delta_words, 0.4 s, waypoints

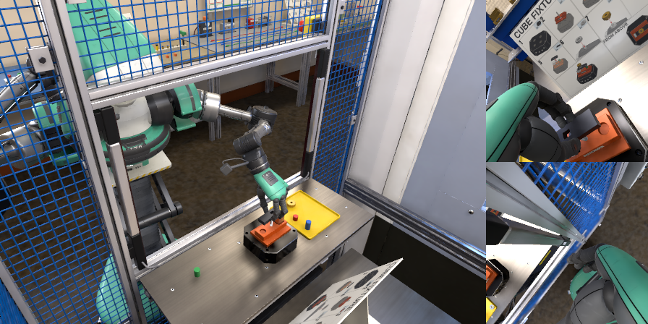R -345 443 757, 76 58 30, -29 72 -63, 96, tips 15 -12 123, 21 106 124, 4 106 125, -13 107 122, -28 104 102. L 94 686 744, 6 100 5, -69 1 72, 20, tips 14 -29 124, 23 -64 125, 5 -64 125, -10 -43 56, -22 -42 51. Base. Camera 821, 1 56 83, 100 -2 0

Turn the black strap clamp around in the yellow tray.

R right 0 L down 10 close 15t503473491i498515495m500513495r500500499l501500500 B500500500
